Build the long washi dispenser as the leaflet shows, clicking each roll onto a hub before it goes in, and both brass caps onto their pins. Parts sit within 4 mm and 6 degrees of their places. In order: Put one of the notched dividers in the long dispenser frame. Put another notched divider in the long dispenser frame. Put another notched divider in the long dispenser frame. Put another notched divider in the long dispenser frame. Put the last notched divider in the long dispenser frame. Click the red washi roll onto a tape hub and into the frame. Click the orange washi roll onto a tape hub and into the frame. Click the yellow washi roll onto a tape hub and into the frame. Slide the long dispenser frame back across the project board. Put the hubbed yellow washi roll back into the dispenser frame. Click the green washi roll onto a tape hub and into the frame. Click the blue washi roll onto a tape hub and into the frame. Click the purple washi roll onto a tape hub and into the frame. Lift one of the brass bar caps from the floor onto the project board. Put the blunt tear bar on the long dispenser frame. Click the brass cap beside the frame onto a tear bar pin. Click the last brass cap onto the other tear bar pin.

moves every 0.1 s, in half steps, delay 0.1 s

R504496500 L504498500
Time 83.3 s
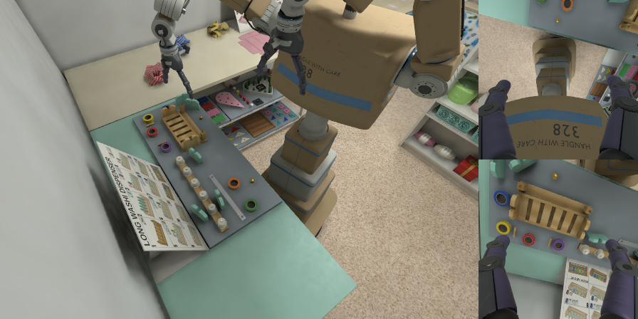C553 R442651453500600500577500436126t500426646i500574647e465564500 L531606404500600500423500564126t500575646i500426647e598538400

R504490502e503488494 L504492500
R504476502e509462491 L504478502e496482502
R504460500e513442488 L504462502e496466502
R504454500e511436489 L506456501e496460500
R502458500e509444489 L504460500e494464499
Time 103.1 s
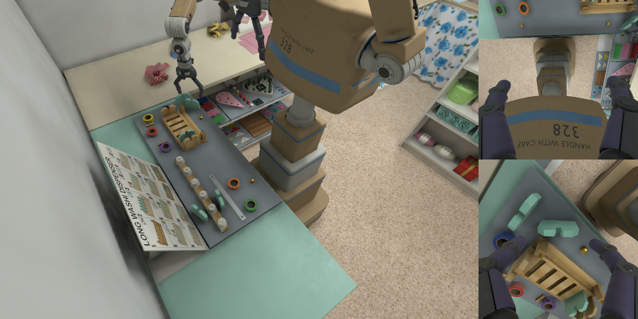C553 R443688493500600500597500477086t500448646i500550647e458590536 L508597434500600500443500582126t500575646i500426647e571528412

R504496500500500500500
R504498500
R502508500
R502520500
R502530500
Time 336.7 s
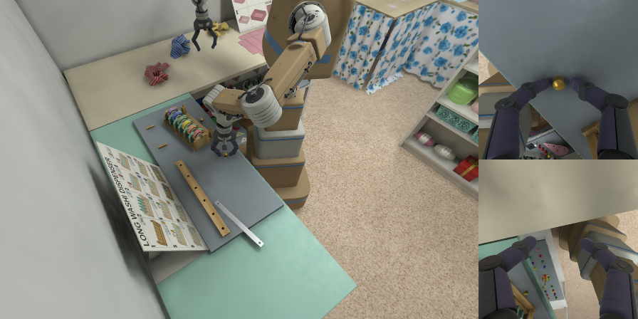C553 R458669563501600500594499533058t500463646i500537646e480587608 L487708417499600498400499492025t500522646i500481646e518613383

L502474502
L502460496t500497499i500505498
L503452490500496500500t500501500i500498500
L508454467500488500500t500505501i500492502e517462478
L516466434500478500500t500506502i500491503e538460467
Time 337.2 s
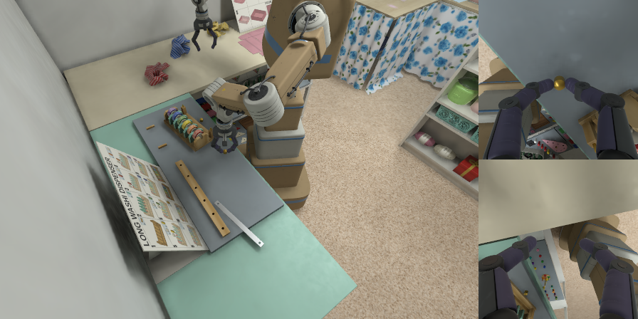C553 R458669563501600500594499533058t500463646i500537646e480587608 L487700415499600498400498490014t500517644i500486644e520609381

L521476405502470500500i500492502e560464461
L525486388502470500500
L524490386500472500500i500498500
L522494386500472500500
L522494384500472500500
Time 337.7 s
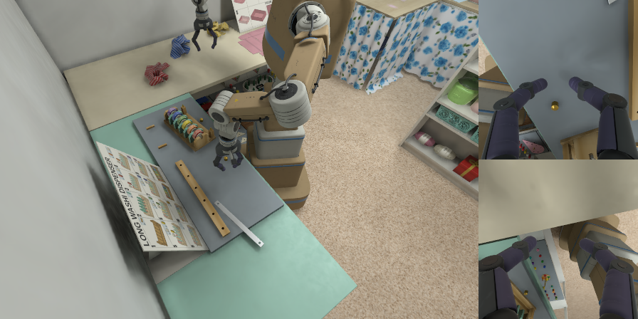C553 R458669563501600500594499533058t500463646i500537646e480588608 L492696389499600499406499465028t500523646i500477646e535601372

L524496382500472500500
L526498382500470500500
L526500384500470502500
L523502390498472502500
L522504399498472500500
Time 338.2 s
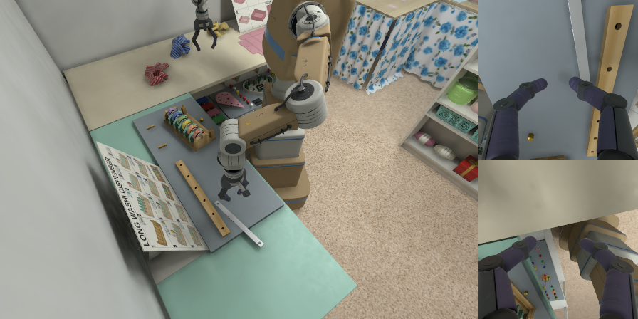C553 R458669563501600500594499533058t500463646i500537646e480588608 L498696357499600500419500442029t500523646i500477646e544599369

L517506421498476500500
L512510446498480500500
L507510471498488500500
L505504489
hold
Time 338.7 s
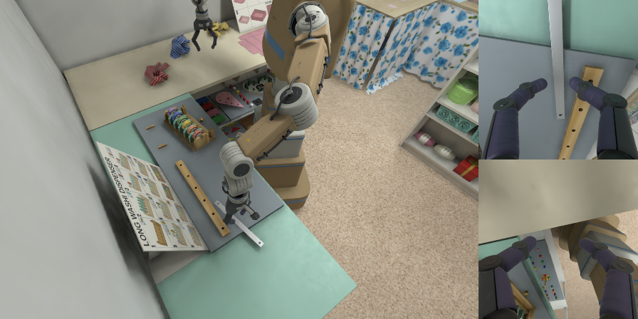C553 R458669563501600500594499533058t500463646i500537646e480588608 L501699341499600500430500429029t500523646i500477646e539602371

hold
hold
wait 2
L501496506
hold
hold
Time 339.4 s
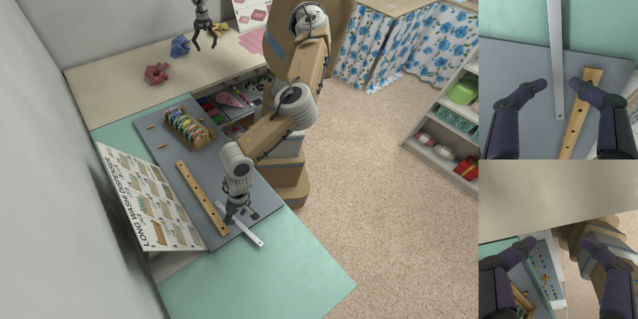C553 R458669563501600500594499533058t500463646i500537646e480588608 L501699341499600500430499429029t500523646i500477646e539602371

hold
L502502504
L502510504500498498500
L502518504
L502522502
L502524502
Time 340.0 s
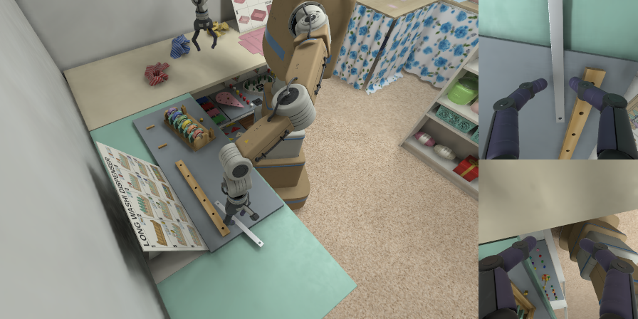C553 R458669563501600500594499533058t500463646i500537646e480588608 L501702341500600500430500428029t500523646i500477646e537604372

L502522504
L502516504
L502508502
hold
L502498504
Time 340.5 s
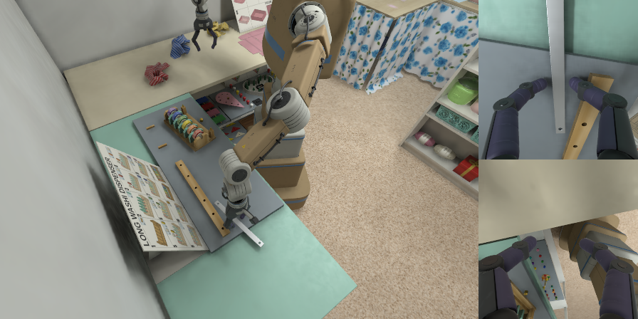C553 R458669563501600500594499533058t500463646i500537646e480588608 L501708341500600500430500428029t500523646i500477646e534608373

hold
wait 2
L502498502t500495500i500505500
hold
Lt500495500
Lt500494500i500505500
